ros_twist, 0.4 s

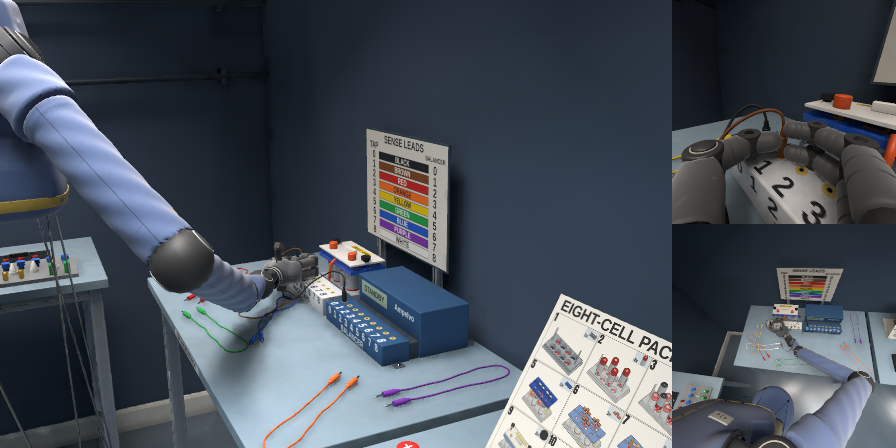R 786 -30 75, 72 69 -5, 69 -72 0, 2, tips 0 -14 159, 15 9 160, -15 11 161. Base. Camera 89 -1854 690, 39 89 -25, 91 -41 -2

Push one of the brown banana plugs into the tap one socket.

twist: {linear: {x: -0.002, y: -0.002, z: 0.006}, angular: {x: 0.01, y: 0.00, z: 0.00}}
gripper: {position: 0.026}
thumb: {thumb_x: 0.000, thumb_y: -0.057, thumb_z: 0.018}
index: {index_x: 0.000, index_y: 0.052, index_z: 0.011}
middle: {middle_x: 0.000, middle_y: 0.056, middle_z: 0.012}
cmd_vel: {linear: {x: 0.000, y: 0.000}, angular: {z: 0.000}}
